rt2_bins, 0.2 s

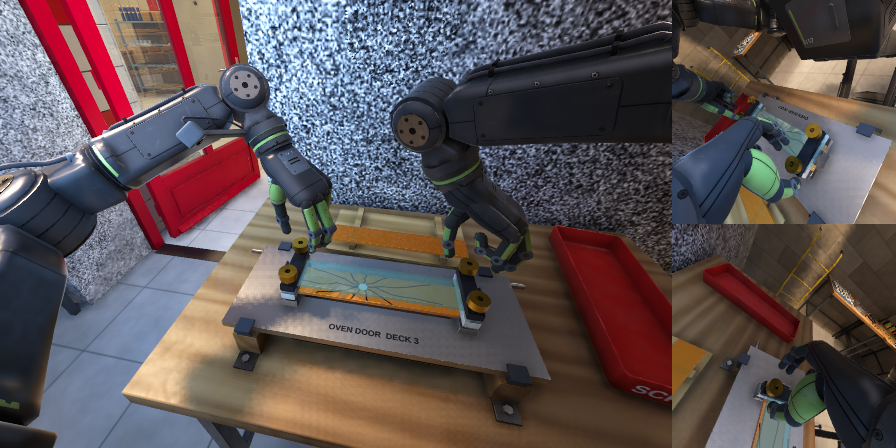R 440 -131 149, 0 0 -100, -18 -98 0, 50, tips 15 14 124, 24 80 125, 6 79 125, -10 40 66, -21 39 59. L 439 138 150, 0 0 -100, 47 88 0, 50, tips 15 -14 124, 24 -79 125, 6 -79 125, -10 -40 66, -22 -39 60. Base. Camera 108 17 430, 79 15 -60, 18 -98 0

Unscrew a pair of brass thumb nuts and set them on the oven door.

0 128 128 121 129 127 128 180 128 138 128 128 118 128 128 119 128 128 128 128 128 128 128 129 129 121 128 128 128 180 128 118 128 128 138 128 128 137 128 128 128 128 128 128 128 128 128 128
